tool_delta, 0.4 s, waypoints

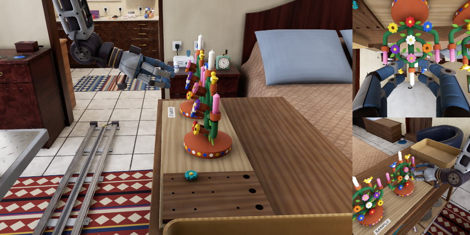R -28 251 826, 93 37 4, -4 -1 100, 28, tips 18 -22 146, 18 22 146, -18 23 146, -18 -23 146. Base. Camera 512, 0 42 91, 100 1 0

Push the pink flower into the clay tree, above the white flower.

done
